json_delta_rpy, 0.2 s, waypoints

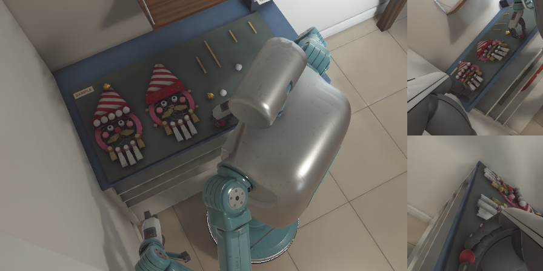R 275 -119 29, 0 0 -100, 71 71 0, 18, tips 15 28 125, 24 62 126, 7 61 126. L 179 410 281, 0 0 -100, -77 64 0, 96, tips 15 12 123, 21 -106 124, 4 -106 125. Base. Camera -78 497 1553, 23 -32 -92, -84 -55 -2

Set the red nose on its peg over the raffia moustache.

{"right": {"position": {"x": 0.0, "y": -0.1, "z": 0.3}, "grip": 0.02, "thumb": {"thumb_x": 1.1, "thumb_y": 7.8, "thumb_z": -2.5}, "index": {"index_x": -0.9, "index_y": -2.4, "index_z": -1.4}, "middle": {"middle_x": 0.0, "middle_y": -0.7, "middle_z": -1.7}}}
